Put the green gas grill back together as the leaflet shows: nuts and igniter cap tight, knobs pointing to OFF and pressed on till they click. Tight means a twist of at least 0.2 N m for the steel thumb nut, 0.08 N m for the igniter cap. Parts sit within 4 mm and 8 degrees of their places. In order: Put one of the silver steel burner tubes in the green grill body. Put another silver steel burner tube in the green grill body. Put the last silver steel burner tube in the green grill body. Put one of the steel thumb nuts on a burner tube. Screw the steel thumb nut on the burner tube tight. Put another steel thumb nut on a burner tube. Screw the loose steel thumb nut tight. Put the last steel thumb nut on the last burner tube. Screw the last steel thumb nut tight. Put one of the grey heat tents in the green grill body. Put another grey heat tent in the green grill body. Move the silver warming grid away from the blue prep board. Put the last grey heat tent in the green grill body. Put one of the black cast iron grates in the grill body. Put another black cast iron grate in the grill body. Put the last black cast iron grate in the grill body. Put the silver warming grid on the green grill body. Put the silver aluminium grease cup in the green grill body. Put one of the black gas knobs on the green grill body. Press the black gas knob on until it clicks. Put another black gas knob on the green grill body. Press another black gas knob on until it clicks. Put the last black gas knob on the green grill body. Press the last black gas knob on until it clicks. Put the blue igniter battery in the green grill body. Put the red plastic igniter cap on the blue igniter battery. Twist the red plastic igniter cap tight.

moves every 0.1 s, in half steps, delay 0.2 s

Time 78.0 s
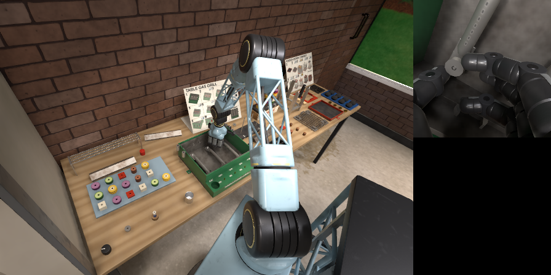C542 R534725485506599513458514410042t500441675i530485654m500506675r470481645e546558417

R532498474
R520500477t500512501
hold
hold
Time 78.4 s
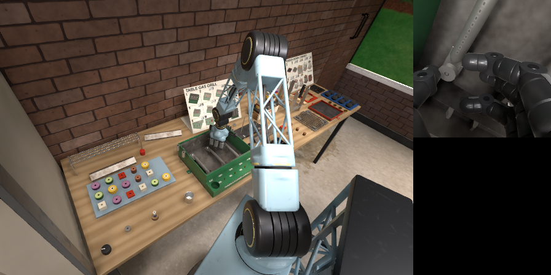C542 R537724482505599513461514409055t500428673i530485654m500506675r470481645e548556415

R515500479
R524502476
R527502494
R518498526500498500500t500510501
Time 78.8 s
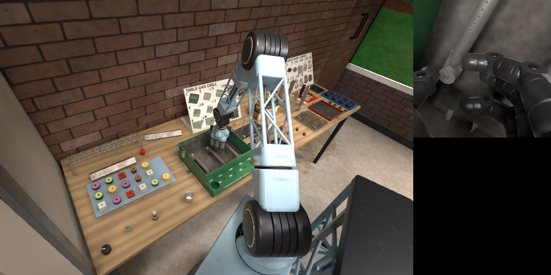C542 R538724481506599513460514409056t500426673i530485653m500506675r470481645e548555415

R504492543504474499500t500506500
R491486540508452498500i500500501
R492488521506464498500
R496494507502486499500
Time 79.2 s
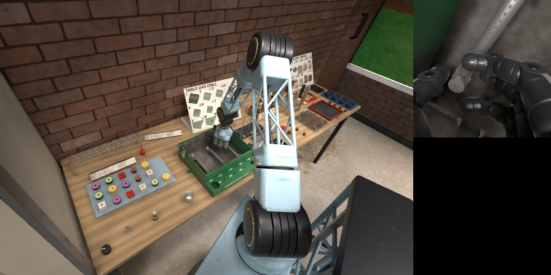C542 R541724484505599514466515407043t500440675i530485653m500506675r470481645e553556416

hold
R500500500
Rt500517501m500493496
Rt500516502m500488494
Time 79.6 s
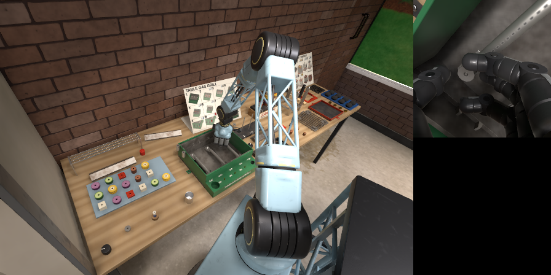C542 R540722487503598517483517403042t500441674i530485654m500506675r470481645e556556416

Rt500517501m500488494
Rt500516500m500488493
Rt500518499m500490494
Rt500518499m500489493
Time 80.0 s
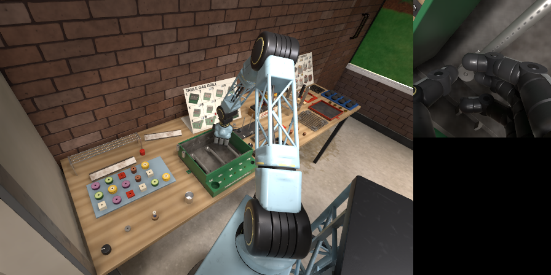C542 R540722487503598517482518403020t500454676i530485654m500497671r470481645e556556416

hold
Rt500516498
hold
Rm500488493
hold
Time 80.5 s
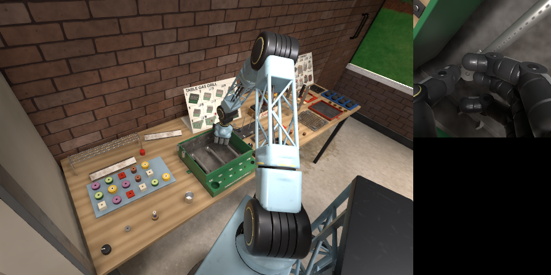C542 R540722488503598518482518403017t500457677i530485654m500497671r470481645e555556415

hold
Rt500515500m500493495
Rt500514501
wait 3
Rm500494496
Rt500514498
R498506494498500501500
hold
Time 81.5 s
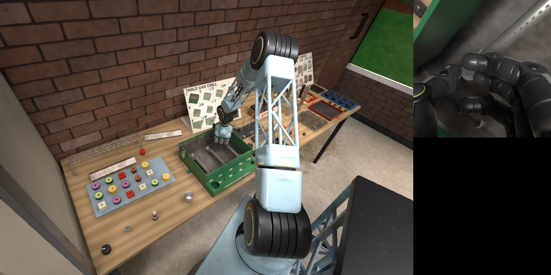C542 R540721488503598518482519403017t500457680i530485654m500497670r470481645e555556415

hold
R498508501498510501500
R497510505498520501500
R498510509498524501500
R499510511498524501500
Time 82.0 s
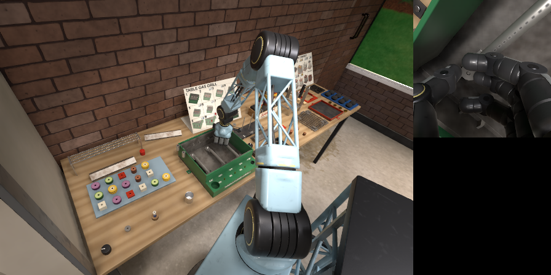C542 R540721488504598519480519404016t500458680i530485654m500498670r470481645e554556415

R499510511498524501500t500512499m500491496
R499510511498524499500t500511500
R499512511498524499500t500511500m500488495
R501512510500524500500t500513499m500489496
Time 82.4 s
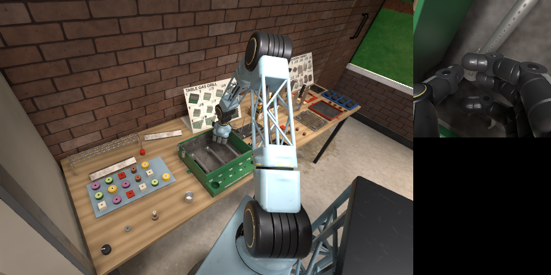C542 R540721489506598517463518409017t500461679i530485654m500501670r470481645e550556416

R501512510500526500500t500513499
R501512510500526500500
R501514510500526500500
R503514510500524500500
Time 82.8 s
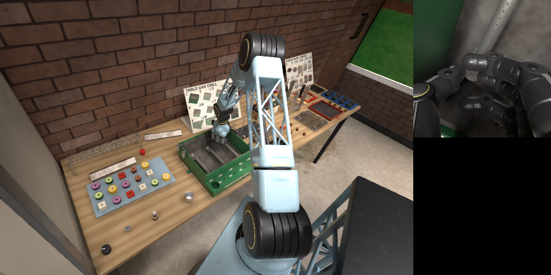C542 R539721490510598515448518416017t500463681i530485654m500503671r470481645e545557416

R503514510500516500500
hold
hold
R497512497
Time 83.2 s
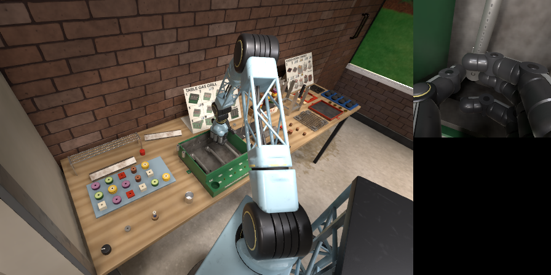C542 R539721490512598514437518425017t500464681i530485654m500505672r470481645e541558416

R490512488
R490512488
R493510492t500514498m500490496
Rm500492497
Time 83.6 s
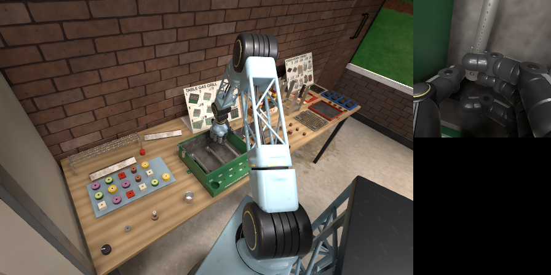C542 R538721490512598514436519425017t500462681i530485654m500502671r470481645e540557415

Rm500493497
Rt500492499m500499500
Rt500479499m500500499
Rt500475499m500501500
